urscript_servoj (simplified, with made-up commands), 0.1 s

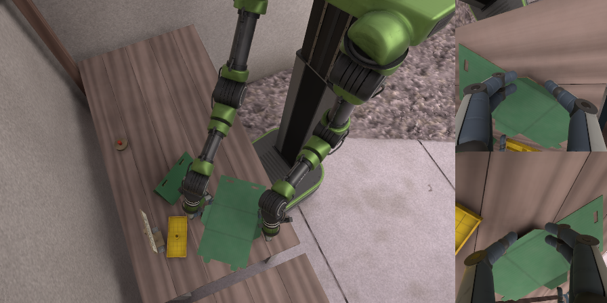R joints -34 33 48 -6 -54 -158, 567 117 886, -24 0 -97, -94 -27 23, 45, tips 0 -32 146, 12 30 146, -12 30 147. L joints 15 -11 106 -18 -74 -129, 405 314 886, -4 -23 -97, 45 87 -22, 45, tips 0 31 146, 12 -30 147, -12 -31 147. Torso joints 763. Base. Camera 639 476 2194, -20 -35 -91, -82 57 -3
right: servoj([-0.5921, 0.5769, 0.8335, -0.1111, -0.9450, -2.7524])
right: rq_move(164)
right: set_thumb([0.000, -0.032, 0.146])
right: set_index([0.012, 0.030, 0.146])
right: set_middle([-0.012, 0.030, 0.147])
left: servoj([0.2700, -0.1892, 1.8420, -0.3143, -1.2875, -2.2504])
left: rq_move(165)
left: set_thumb([0.000, 0.031, 0.146])
left: set_index([0.012, -0.030, 0.147])
left: set_middle([-0.012, -0.031, 0.147])
set_torso([0.763])
set_base([0.000, 0.000, 0.0000])

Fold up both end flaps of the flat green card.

right: servoj([-0.5923, 0.5768, 0.8246, -0.1126, -0.9356, -2.7511])
right: set_index([0.012, 0.030, 0.147])
right: set_middle([-0.012, 0.030, 0.146])
left: servoj([0.2678, -0.1901, 1.8345, -0.3162, -1.2800, -2.2457])
left: rq_move(164)
left: set_index([0.012, -0.031, 0.147])
set_base([0.000, 0.000, 0.0002])
